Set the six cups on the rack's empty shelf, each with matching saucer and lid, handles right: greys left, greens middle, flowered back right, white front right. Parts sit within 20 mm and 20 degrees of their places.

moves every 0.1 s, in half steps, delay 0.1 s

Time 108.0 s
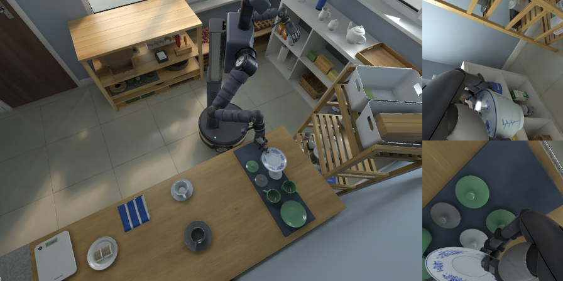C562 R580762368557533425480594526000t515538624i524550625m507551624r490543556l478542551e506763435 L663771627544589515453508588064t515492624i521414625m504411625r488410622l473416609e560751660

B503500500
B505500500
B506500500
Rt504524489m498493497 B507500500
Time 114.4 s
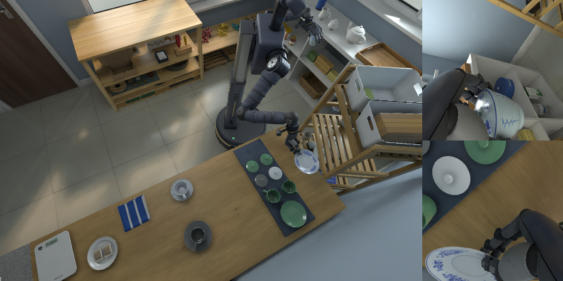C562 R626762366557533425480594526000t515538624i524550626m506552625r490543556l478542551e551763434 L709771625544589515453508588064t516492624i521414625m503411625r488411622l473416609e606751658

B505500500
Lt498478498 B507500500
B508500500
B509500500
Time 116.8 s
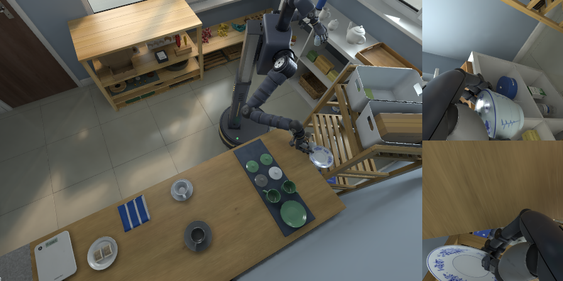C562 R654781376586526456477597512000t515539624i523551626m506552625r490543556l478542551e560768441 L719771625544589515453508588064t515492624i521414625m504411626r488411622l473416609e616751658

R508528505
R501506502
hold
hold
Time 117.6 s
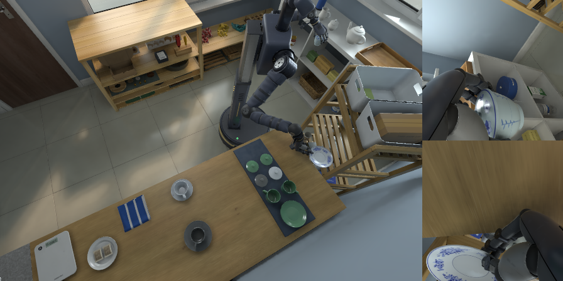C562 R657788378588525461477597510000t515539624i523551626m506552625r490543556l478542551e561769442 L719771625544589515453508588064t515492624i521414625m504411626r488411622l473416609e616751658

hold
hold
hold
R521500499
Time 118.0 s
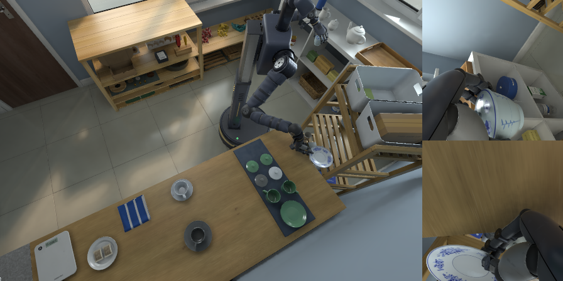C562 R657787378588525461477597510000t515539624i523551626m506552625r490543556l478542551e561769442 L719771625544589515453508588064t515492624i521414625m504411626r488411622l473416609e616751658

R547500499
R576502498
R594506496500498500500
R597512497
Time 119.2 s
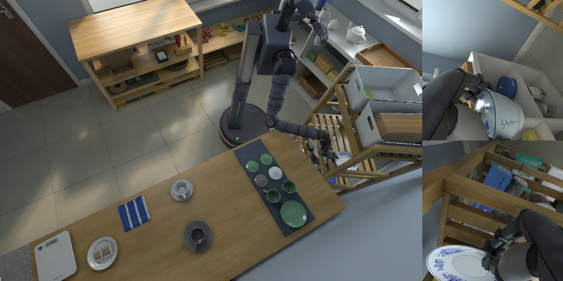C562 R706800375589525461477597510000t515539624i523551626m506552625r490543556l478542551e601775428 L719771625544589515453508588064t515492624i521414625m504411626r488411622l473416609e616751658

R582500496
R581498494
R580500495
R564500498
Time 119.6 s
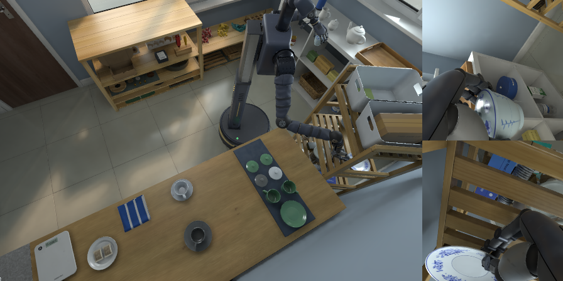C562 R724800374589526461476597510000t515539624i524551626m506552625r490543556l478542551e619772426 L719771625544589515453508588064t515492624i521414625m504411626r488411622l473416609e616751658

R545498500e540480492
R522498501e517486489
R504498500501500497500
hold
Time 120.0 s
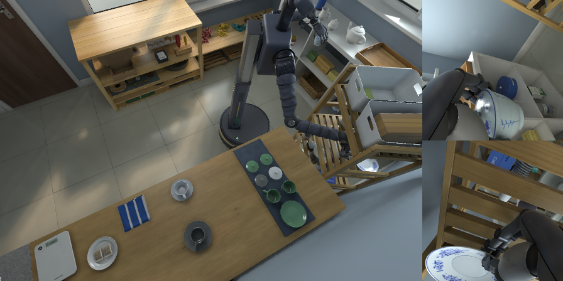C562 R735800373589525461477597510000t515539624i524551626m506552625r490543556l478542551e629768425 L719771625544589515453508588064t515492624i521414625m504411626r488411622l473416609e616752658

R499498498
hold
R500498500500500500500
R500500500503500508500
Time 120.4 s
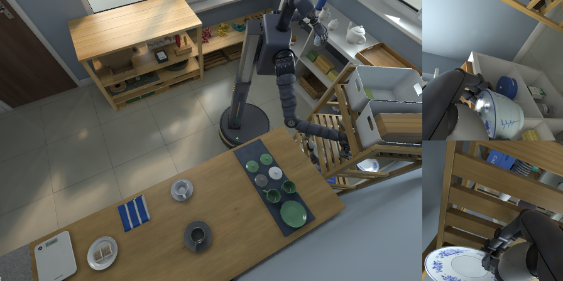C562 R735800373589525461477597510000t515539624i524551626m506552625r490543556l478542551e629768425 L719771625544589515453508588064t515492624i521414625m504411626r488411622l473416609e616752658

R500502500507500515500e518478484
R503504501509500523500e527464476
R503506501512500528500
R503506498515500531500e555454487
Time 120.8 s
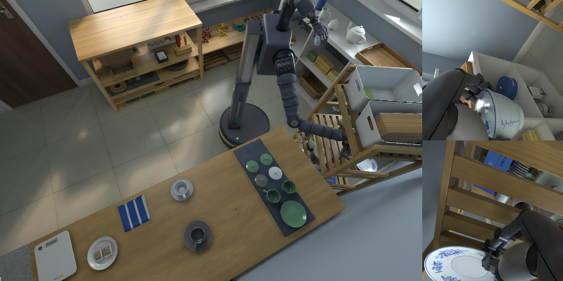C562 R735801373585536463467593514000t515539624i524551626m506552625r490543556l478542551e633764422 L719771625544589515453508588064t515492624i521414625m504411626r488411622l473416609e616751658

R504506500513500532500
R503502498511500526500
R501502502509500518500
R500502500504500510500
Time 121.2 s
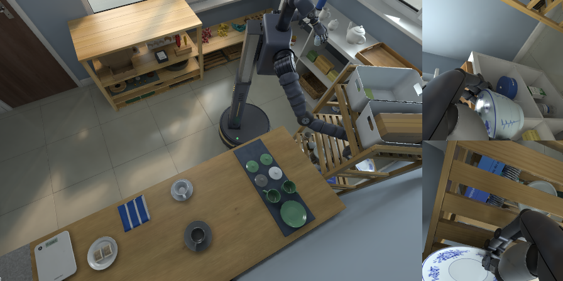C562 R736803373575558467447582523000t515539624i524551626m506552625r490543556l478542551e645754421 L719771625544589515453508588064t515492624i521414625m504411626r488411622l473416609e616751658

hold
hold
hold
Rt501512495i499495498m500496498 L502490480500496500500
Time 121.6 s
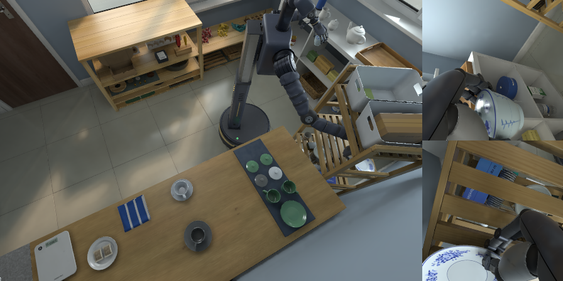C562 R736804373572562468443579524000t515540624i524551626m506552626r490543556l478542551e648752421 L719771625544589515453508588064t515492624i521414625m504411626r488411622l473416609e616751658

Rt500499500i500499500m500499500 L504482457500492500500
Rt500498500i500501500m500501500 L508472434500486500500
Rt500498500i500503500m500503500 L510464414500482500500
Rt500497500i500505500m500504500 L510460407499482498500e568524470
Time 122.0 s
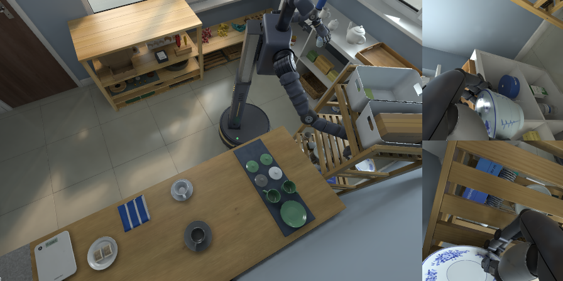C562 R736804373572561468444579524000t515537624i524551626m507553626r490543556l478542551e648752421 L720766614542589519446508584064t515492624i521414625m504411626r488411622l473416609e620752657

Rt500493500i501512499m500509500r500499502l500499501 L510460407499482498500e579530456
Rt500489500i500515498m500512500r500497503l501497503 L510460407498482501500e587526446
R498498501t500493501i499518496r500498506l501498505 L511462411498484501500e590520440
R493500504i499516497m500505500r500499504 L509470426499486498500
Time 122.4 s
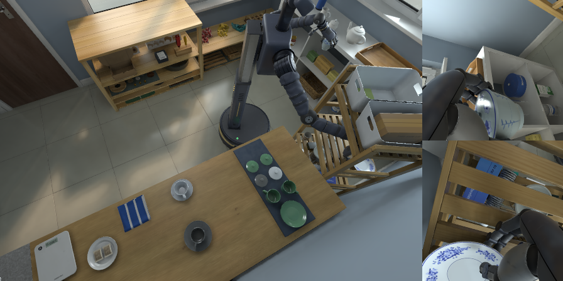C562 R736804373572561468444579524020t515528624i524563625m507564626r490540559l478539553e648752421 L723758593539589524435508575064t515492624i521414625m504411626r488411622l473416609e637757648

R485500507i499506500r500500503l500500502 L505478447499490498500
R479498508498500497500i500496502r500500502l500500502e464514487 L500486474
R471500511497500492500i500493502r500500502
R468500513494500483500i500494501r500500502 L498500501500500500500
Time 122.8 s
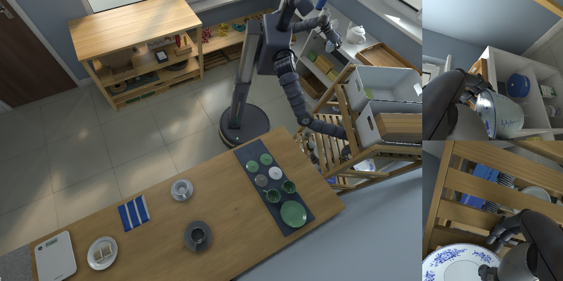C562 R733803375573560468445580524026t515527625i523570625m506565625r490540563l478539557e643755419 L724754584538589526430509571064t515492624i521414625m504411626r488411622l473416609e649759639

R468498513488500472500r500500502l501500502
R468498513487500468500r500500502
R460496515488500470500m500503500
R441496522491500477500r500500501l500500501 L500498500
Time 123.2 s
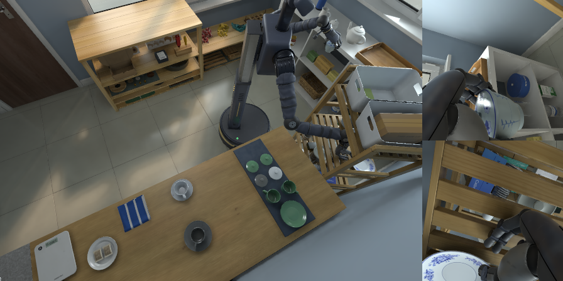C562 R726802377583541463462591517023t515527625i523566625m506565625r490540565l479539559e625762417 L724754584538589526430509571064t515492624i521414625m504411626r488411622l473416609e649759639

R419498529494500487500e393518503
R406496530m500504500e391510506
R400488532m500502500e394502507
R402472532 Lt501477498i498512500m501507499
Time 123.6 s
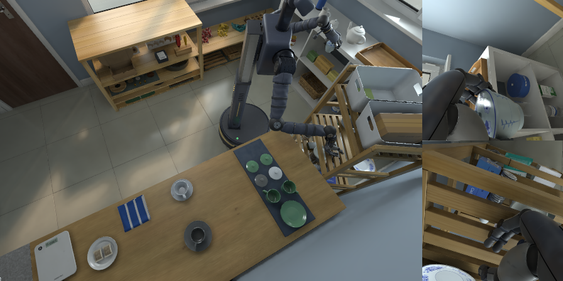C562 R708800384586533462470594514025t515527625i523566625m506567625r490540566l479539559e602765417 L724754584538589526430509571064t515492624i521414625m504411626r488411622l473416609e649759639

R410454530m500499500
R431434522499502498500
R455418514499504498500
R478404506500504500500
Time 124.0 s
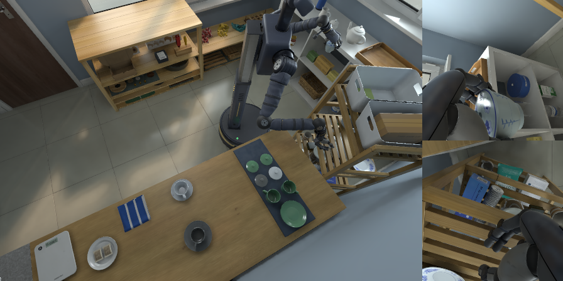C562 R690788390586533462470595514024t515527625i523566625m506567625r490540566l479539559e583763418 L723754584538589526430509571064t516492624i520414626m504411626r488411622l473416609e650759639

R490398499500506500500
R481406495500506500500
R465422496500504500500 Lt499478498i499513499
R460444496500504500500
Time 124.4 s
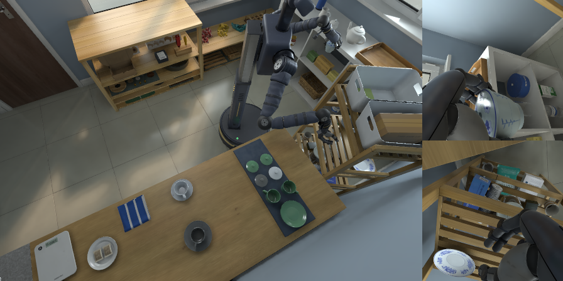C562 R686768390585533459471594515024t515527625i523566625m506567625r490540566l479539559e582758414 L724754584538589526430509571064t516492624i520414626m504411626r488411622l473416609e649759639

R465466496
R479486497
hold
R500500500
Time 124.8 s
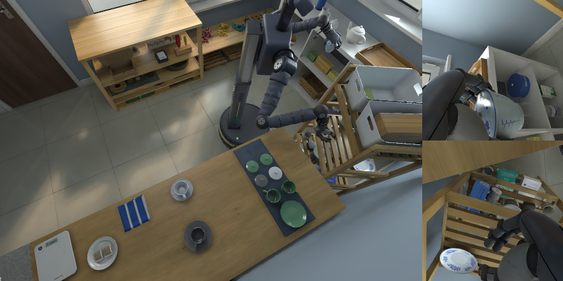C562 R679761389584533458471594515024t515527625i523566625m506567625r490540566l479539559e579757415 L724754584538589526430509571064t516492624i520414625m504411626r488411622l473416609e649759639

hold
hold
B498500495
B493500487
B488500477
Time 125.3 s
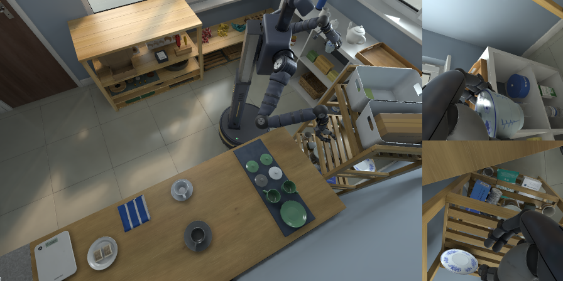C562 R678761389584533456471594515024t515527625i523566625m506567625r490540566l479539559e578757415 L724754583538589526431509572064t516492624i520414625m504411626r488411622l473416609e650759639

R493498497499502498500 B483500468
L496496498 B479501459
R496500500500500500500 B474501451
R497500499 B471502445
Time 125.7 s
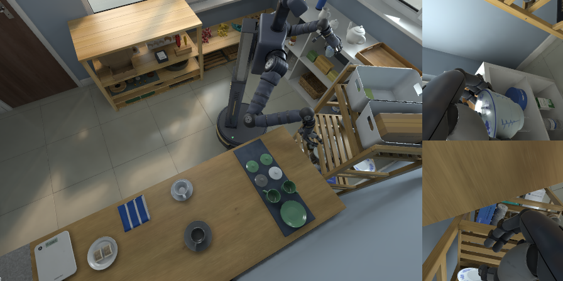C562 R648762379577533445473595519024t515527625i523566625m506567625r490540566l479539559e553757418 L719754566541589521441509580064t516492624i520414625m504411626r488411622l473416609e653759631

L497498499 B467502439
Lt498477498i500512500 B464502434
B462502430
R497498502 B460503424
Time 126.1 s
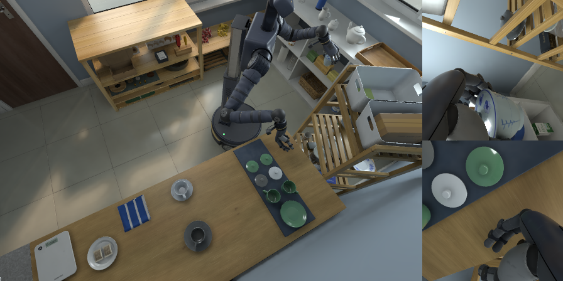C562 R607762373567533433477594523024t515527625i523566625m506567625r490540566l479539559e525757426 L710754544544589513455509589064t515492624i521414626m505411626r488411622l473416609e656759621

B459503421
L497498499 B458503422
B458503422
B458503422
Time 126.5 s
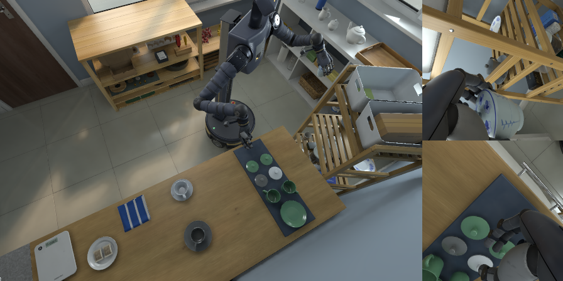C562 R549762376548533419483594528024t515527625i523566625m506567625r490540566l479539559e483757448 L690754517546589502478509597064t514492624i521414626m505411625r488410622l473416609e657759606

B459503424
Lt501478498i499512499m499507499 B461503427
B463503430
B465503436
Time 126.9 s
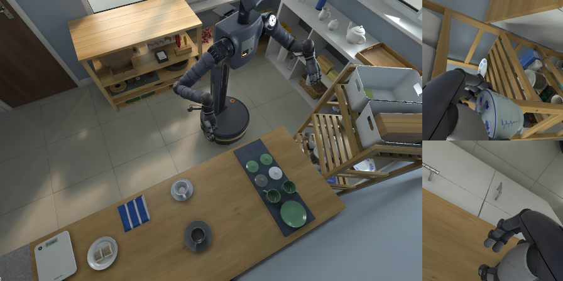C562 R496761393528533410491595531024t515527625i523566625m506567625r490540566l479539559e448757478 L666754497545589491502509600064t515492624i521414626m504411625r488410622l473416609e654759590

B468502443
L502500503 B472502450
B476502456
R503500498 B481502464
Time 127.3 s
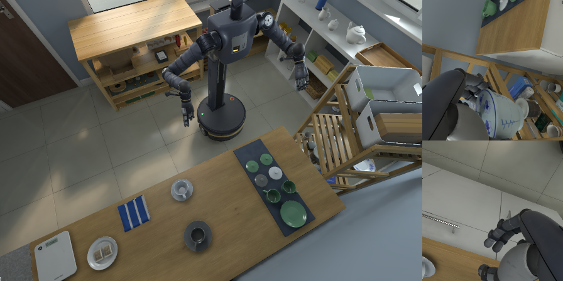C562 R459761414512532406496595532024t515527625i523566625m506567625r490540566l479539559e426757508 L645754486543589483520509598064t515492624i521414625m504411625r488410622l473416609e650759579

B485501474
R503500498 B490501482
R503500498 L504500500 B495501490
R505500497
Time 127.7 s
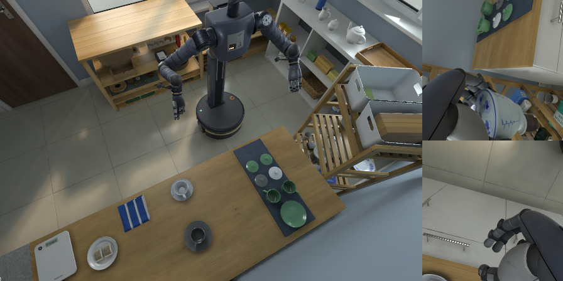C562 R445761424505532406499595532024t515527625i523566625m506567625r490540566l479539559e417757523 L636754483542589480527509596064t515492624i521414625m504411625r488410622l473416609e647759575

L503500501 B501501497
B502501496
R498500501 B503501495
B504501495
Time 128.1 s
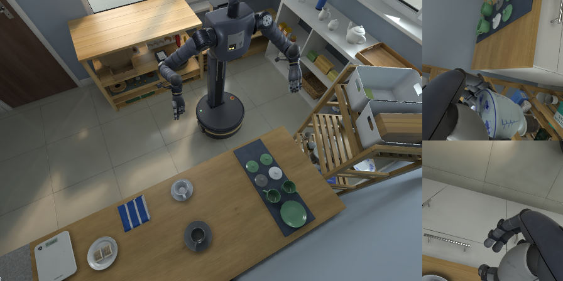C562 R445761423504533406499595532024t515527625i523566625m506567625r490540566l479539559e417757523 L636754482542589480527509596064t515492624i521414625m504411625r488410622l473416609e647759574

B505501495
B506501494
B507501493
B508501492
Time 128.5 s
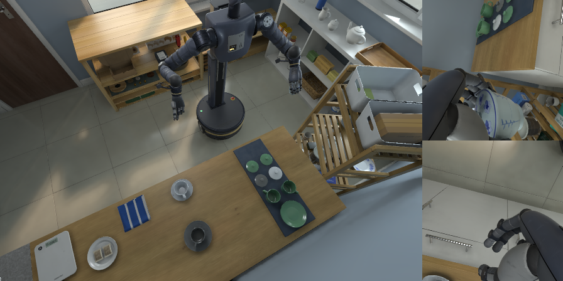C562 R444761422503533405499595533024t515527625i523566625m506567625r490540566l479539559e418757522 L636754478541589479528509595064t515492624i521414625m504411625r488410622l473416609e648759570

B508501492
B508501492
B509501492
L500500500 B510501491
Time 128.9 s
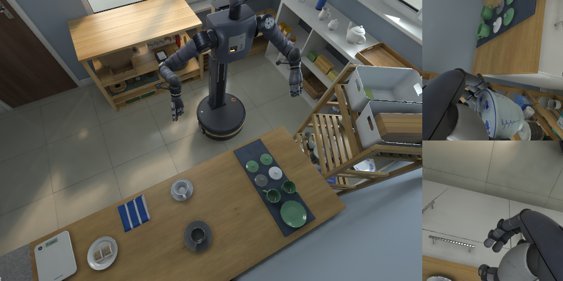C562 R443761421501533405500595533024t515527625i523566625m506567625r490540566l479539559e418757521 L636754474541589479530509595064t515492624i521414625m504411625r488410622l473416609e649759566

B510501490
B510501489
B510501489
B511501488
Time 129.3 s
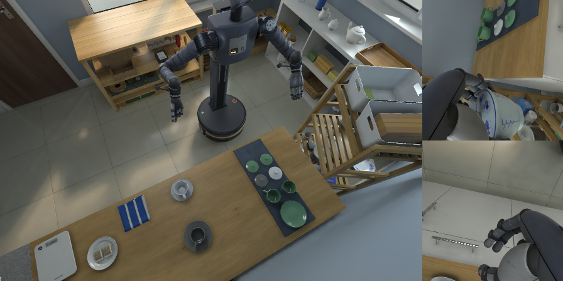C562 R442761418499533405500595533024t515527625i523566625m506567625r490540566l479539559e419757519 L636754466540589478532509594064t515492624i521414625m504411625r488410622l473416609e652759557

B511501488
B510501488
B510501488
B510501489
